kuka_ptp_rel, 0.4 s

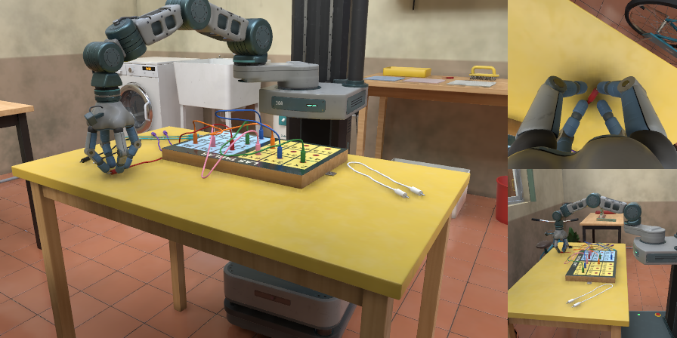R joints 49 -37 67 52 0 62 102, 680 -238 27, 0 0 -100, -41 -91 0, 32, tips 0 -26 157, 25 0 158, 0 25 157, -25 0 157. Torso joints 572. Base. Camera 1447 556 349, -84 -44 -31, -46 89 -1

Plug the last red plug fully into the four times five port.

PTP_REL {A1 -0.37, A2 0.42, A3 0.97, A4 -0.18, A5 0.00, A6 -0.79, A7 -0.06}
GRIP(22.2)
SET_thumb({thumb_x 0.0, thumb_y 4.4, thumb_z -0.2})
SET_index({index_x -5.3, index_y 0.0, index_z -0.1})
SET_middle({middle_x 0.0, middle_y -7.0, middle_z 0.6})
SET_ring({ring_x 5.3, ring_y 0.0, ring_z -0.1})
